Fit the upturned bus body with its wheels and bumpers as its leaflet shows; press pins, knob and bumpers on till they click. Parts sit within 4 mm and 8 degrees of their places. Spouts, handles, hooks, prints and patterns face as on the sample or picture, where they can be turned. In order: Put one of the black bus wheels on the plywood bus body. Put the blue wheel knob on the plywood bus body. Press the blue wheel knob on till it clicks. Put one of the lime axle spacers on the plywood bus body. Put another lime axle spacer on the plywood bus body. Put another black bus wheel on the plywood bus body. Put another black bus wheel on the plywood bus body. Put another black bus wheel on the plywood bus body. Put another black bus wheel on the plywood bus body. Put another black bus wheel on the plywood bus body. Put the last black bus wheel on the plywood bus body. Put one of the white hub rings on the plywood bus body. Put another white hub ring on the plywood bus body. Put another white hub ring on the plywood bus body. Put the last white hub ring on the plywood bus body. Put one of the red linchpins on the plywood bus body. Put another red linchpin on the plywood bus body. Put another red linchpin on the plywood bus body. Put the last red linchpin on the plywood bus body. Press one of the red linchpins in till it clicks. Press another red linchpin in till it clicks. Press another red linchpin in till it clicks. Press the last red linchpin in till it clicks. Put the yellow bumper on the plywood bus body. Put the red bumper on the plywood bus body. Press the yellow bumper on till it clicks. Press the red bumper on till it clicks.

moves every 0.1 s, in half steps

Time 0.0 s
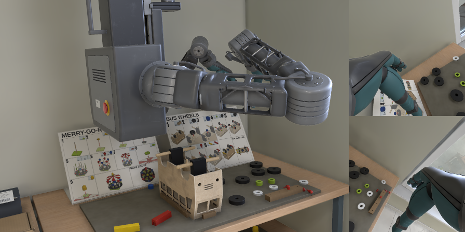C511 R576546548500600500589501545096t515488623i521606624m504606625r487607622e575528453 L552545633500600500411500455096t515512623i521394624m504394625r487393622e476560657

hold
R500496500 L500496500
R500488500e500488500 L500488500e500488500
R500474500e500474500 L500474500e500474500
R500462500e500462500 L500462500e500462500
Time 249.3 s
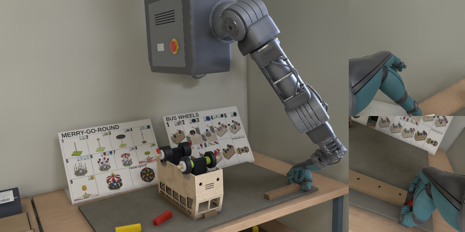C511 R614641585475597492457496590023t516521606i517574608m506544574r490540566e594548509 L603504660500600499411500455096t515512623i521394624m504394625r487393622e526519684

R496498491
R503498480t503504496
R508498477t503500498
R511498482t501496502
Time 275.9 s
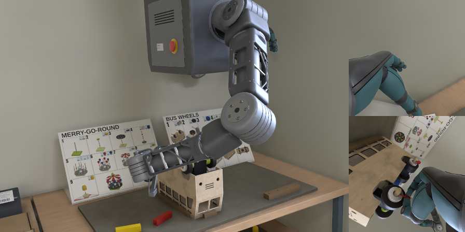C511 R502587540587511548451504587000t518536606i519555607m507545563r489543556e542539455 L602504660500600500411500455096t515512623i521394624m504394625r487393622e526519684

R500508500
R500506500
R500506500
R500508500
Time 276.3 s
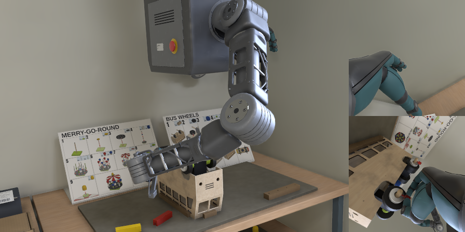C511 R502588540587511548451504587000t518536606i519555607m507545563r489543556e542539456 L602504660500600500411500455096t515512623i521394624m504394625r487393622e526519684

hold
hold
hold
Rt501515492i504482485
Rt500505498i501493496
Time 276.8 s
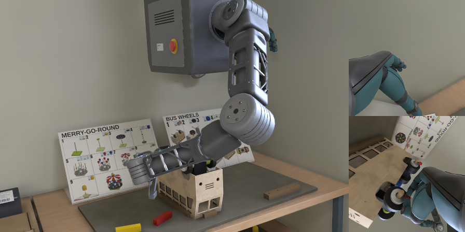C511 R502589540587511548451504587000t518536606i519556607m507545563r489543556e542540456 L602504660500600500411500455096t515512623i521394624m504394625r487393622e526519684

Rt500499500i500501500
Rt500497501i499503500
Rt500495501i499505500
Rt500493500i499508500m500499505r500498504
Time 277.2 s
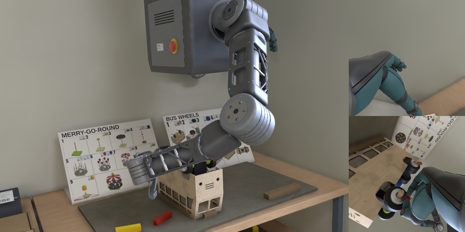C511 R502589540587511548451504587004t517533607i518559608m507545563r489543556e542540456 L602504660500600500411500455096t515512623i521394624m504394625r487393622e526519684

Rt500494501i499507500m500498507r500499505
Rt500499500i499504500m500498508r501499505
Ri500501500m500500506r501499506
Rt500502499m500501505
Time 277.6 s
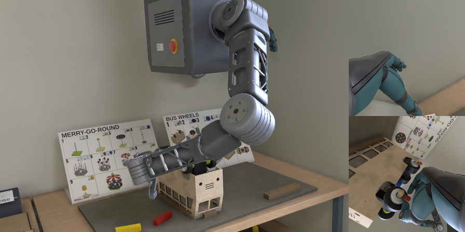C511 R502589540587510548451504587010t517529607i517565608m507543571r490541562e542540456 L602504660500600500411500455096t515512623i521394624m504394625r487393622e526519684

Rr500499504
hold
hold
R478496488
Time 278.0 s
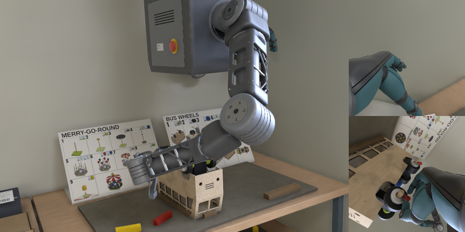C511 R502589540587510548451504587010t517529606i518565608m507544574r490540566e542540456 L602504660500600500411500455096t515512623i521394624m504394625r487393622e526519684

R458492477499500504500
R458488477498500518500
R479488486496502530500
R494486492496502538500
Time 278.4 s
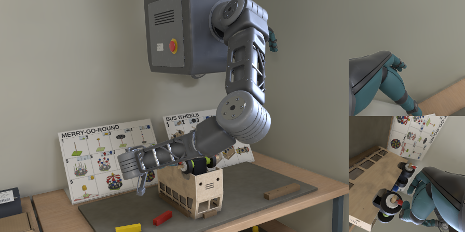C511 R495587536585524547452499588010t517530606i518565608m507544574r490540566e539538455 L603504660500600500411500455096t515512623i521394624m504394625r487393622e526519684

R495484497496502538500
R497488497498500524500
hold
hold
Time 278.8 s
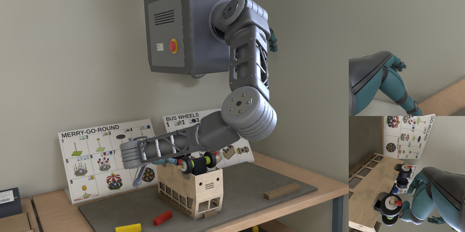C511 R495586536581536547453493588010t517530606i518565608m507544574r490540566e542535452 L602504660500600500411500455096t515512623i521394624m504394625r487393622e526519684

hold
Rt504501501i499503502m500500501
Rt524514502i499517509m499499515r500499507
Rt542531495i500551506m497529546r498508533
Rt544548482i507566494m497581545r495549554
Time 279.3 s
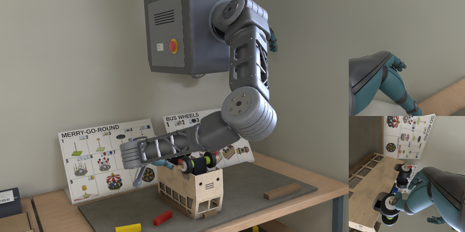C511 R495586536581536547453493588013t549547608i516597618m505552606r490541586e542535452 L602504660500600500411500455096t515512623i521394624m504394625r487393622e526519684

Rt524556470i507558481m499603516r492593534
Rt500549468i509531481m501580488r493592504
Rt488531480i505512489r498557482
Rt489513492i502500500m500508494
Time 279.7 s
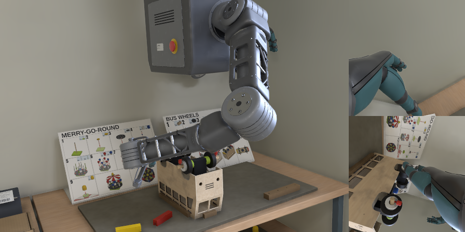C511 R495586536581536547453493588027t560602574i526642598m505647608r482637605e542535452 L602504660500600500411500455096t515512623i521394624m504394625r487393622e526519684

Rt496495505i495478519m499480511r501495503
Rt495478513i491445530m499432515r503458516
Rt486464513i492418524m501403483r506414498
Rt472455504i496431510m502420456r507413462
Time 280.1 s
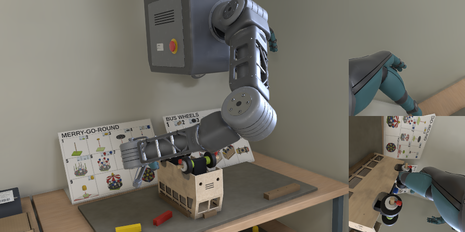C511 R495586536581536547453493588000t548578587i516579629m504564613r487574616e542535452 L602504660500600500411500455096t515512623i521394624m504394625r487393622e526519684

Rt471463496m502461452r505445451
Rt478474493i501482496r502483465
Rt490488497m501499492
Ri501494498r500500494
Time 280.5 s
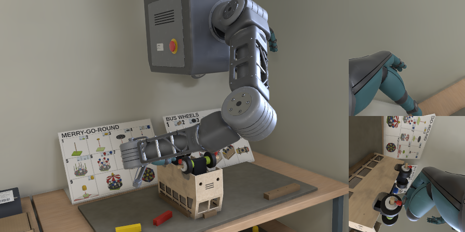C511 R495586536581536547453493588000t523546582i517550625m506544575r490539571e542535452 L602504660500600500411500455096t515512623i521394624m504394625r487393622e526519684

R500498500499502510500t498497498r500501495
R502492500498502524500t498498498i500499500
R506486501497502534500
R508484502498500539500i500499500
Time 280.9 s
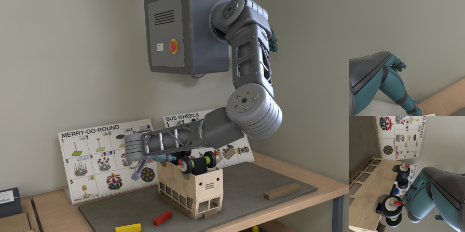C511 R495584536574550545455486588000t521544580i517548625m506544575r490541566e545534450 L602504660500600500411500455096t515512623i521394624m504394625r487393622e526519684

R508484502498500541500i500499500
R510486501496502540500
R510486501496502538500
R510488502496502538500
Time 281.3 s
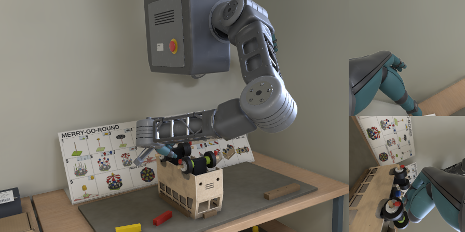C511 R496582536557570543462476589000t521544580i517547624m506544575r490541566e552529446 L602504660500600500411500455096t515512623i521394624m504394625r487393622e526519684

R512488503498502539500
R512488503498502539500
R514490503496500538500
R513490505496500540500
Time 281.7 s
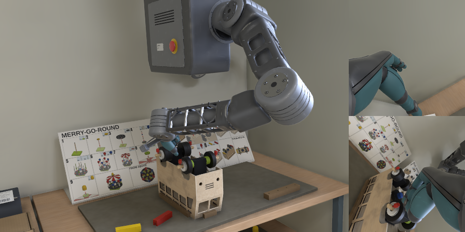C511 R498581537536584541470469590000t521544580i517547624m506544575r490541566e559525443 L602504660500600500411500455096t515512623i521394624m504394625r487393622e526519684

R516494504496502540500
R516498504498502539500
R516504504498502539500
R514510503496502538500
